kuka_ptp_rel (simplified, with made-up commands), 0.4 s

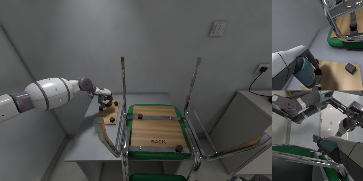R joints 10 22 23 97 111 -100 -154, 441 -319 696, 62 69 -37, -61 72 33, 0, tips 83 118 98, 33 101 130, 7 105 137. L joints 102 45 -88 77 95 -43 -24, 867 221 814, 0 0 -100, -66 75 -1, 12, tips 21 -34 153, 23 -80 154, 9 -54 80. Torso joints 431. Base. Head 0 35. Camera 227 0 1401, 81 0 -58, 0 -100 0

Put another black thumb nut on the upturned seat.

R: PTP_REL {A1 0.05, A2 0.00, A3 -0.07, A4 -0.20, A5 -0.05, A6 -0.02, A7 -0.07}
L: PTP_REL {A1 3.59, A2 6.43, A3 1.08, A4 12.85, A5 -1.72, A6 -4.60, A7 4.97}
L: GRIP(0.0)
L: SET_middle({middle_x 0.0, middle_y -2.0, middle_z -1.4})
